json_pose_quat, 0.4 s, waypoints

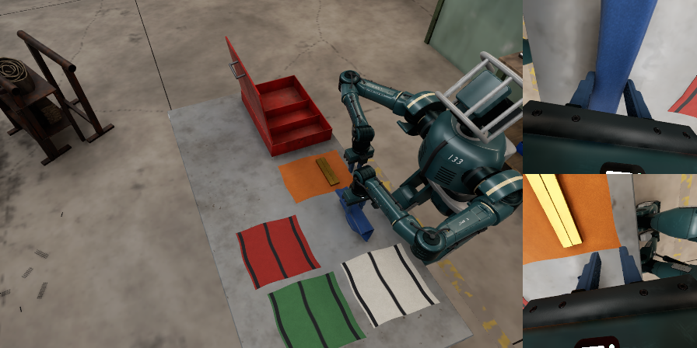R 300 -207 89, 0 0 -100, -100 0 0, 30. L 405 -26 94, 0 0 -100, 100 -1 0, 44. Base. Camera 987 610 1319, -19 -59 -78, -94 34 -3
{"right": {"position": [0.300, -0.207, 0.089], "rotation": [0.003, 0.706, -0.708, 0.000], "gripper": 0.030}, "left": {"position": [0.405, -0.026, 0.094], "rotation": [0.001, 0.711, 0.703, -0.001], "gripper": 0.044}, "base": [0.000, 0.000, 0.000]}

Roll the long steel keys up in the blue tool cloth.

{"left": {"position": [0.379, -0.025, 0.080], "rotation": [-0.001, 0.711, 0.703, -0.003], "gripper": 0.038}}
